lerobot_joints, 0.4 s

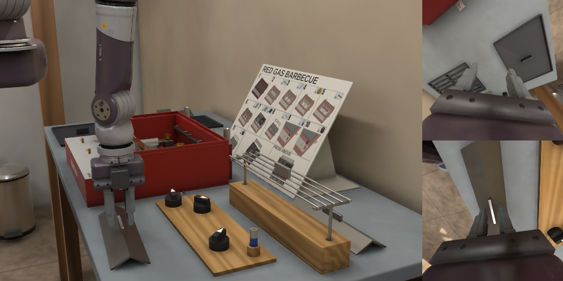R joints 46 38 61 87 1 -6 48, 235 -372 41, -1 0 -100, 100 -9 -1, 26. L joints 30 36 28 93 0 24 21, 399 380 178, -1 -1 -100, -77 64 0, 64. Torso joints 849. Base. Camera 67 -1244 439, 37 89 -27, 92 -39 -2
{"right_j1.pos": 46.4, "right_j2.pos": 38.3, "right_j3.pos": 60.9, "right_j4.pos": 87.2, "right_j5.pos": 1.2, "right_j6.pos": -6.0, "right_j7.pos": 47.8, "right_grip.pos": 27, "left_j1.pos": 29.6, "left_j2.pos": 36.4, "left_j3.pos": 27.9, "left_j4.pos": 92.7, "left_j5.pos": 0.2, "left_j6.pos": 23.5, "left_j7.pos": 20.8, "left_grip.pos": 68, "t1.pos": 849.1, "forward.pos": 0.0, "left.pos": 0.0, "turn_left.pos": 0.0}

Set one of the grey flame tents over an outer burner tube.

{"right_j1.pos": 46.3, "right_j2.pos": 39.8, "right_j3.pos": 61.1, "right_j4.pos": 85.9, "right_j5.pos": 0.9, "right_j6.pos": -6.6, "right_j7.pos": 48.2, "right_grip.pos": 27, "left_j1.pos": 29.6, "left_j2.pos": 36.4, "left_j3.pos": 27.9, "left_j4.pos": 92.7, "left_j5.pos": 0.2, "left_j6.pos": 23.5, "left_j7.pos": 20.8, "left_grip.pos": 68, "t1.pos": 849.1, "forward.pos": 0.2, "left.pos": -0.1, "turn_left.pos": 0.0}
